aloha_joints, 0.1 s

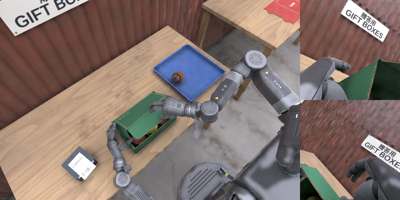R joints 103 13 -93 114 19 -64 89, 476 157 1071, 53 38 -76, 61 45 65, 40, tips 16 22 124, 23 78 126, 6 76 125, -10 40 65, -22 39 59. L joints 14 26 13 92 103 -41 -6, 561 302 929, 46 -87 -17, -84 -36 -40, 96, tips 15 10 123, 24 -104 125, 6 -105 126, -10 -40 66, -21 -39 60. Torso joints 247. Camera 177 418 1855, 41 -31 -86, -64 -77 -2
[0.243, 0.461, 0.227, 1.609, 1.802, -0.707, -0.111, 1.00, 0.015, 0.010, 0.123, 0.024, -0.104, 0.125, 0.006, -0.105, 0.126, -0.010, -0.040, 0.066, -0.021, -0.039, 0.060, 1.806, 0.229, -1.622, 1.995, 0.332, -1.125, 1.547, 0.42, 0.016, 0.022, 0.124, 0.023, 0.078, 0.126, 0.006, 0.076, 0.125, -0.010, 0.040, 0.065, -0.022, 0.039, 0.059, 0.247]

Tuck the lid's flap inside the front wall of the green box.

[0.243, 0.461, 0.227, 1.609, 1.802, -0.707, -0.111, 0.99, 0.015, 0.010, 0.124, 0.025, -0.105, 0.125, 0.006, -0.105, 0.126, -0.010, -0.040, 0.066, -0.021, -0.039, 0.060, 1.776, 0.227, -1.636, 1.935, 0.338, -1.068, 1.521, 0.51, 0.015, 0.015, 0.124, 0.024, 0.078, 0.125, 0.006, 0.079, 0.125, -0.010, 0.040, 0.066, -0.021, 0.039, 0.059, 0.247]
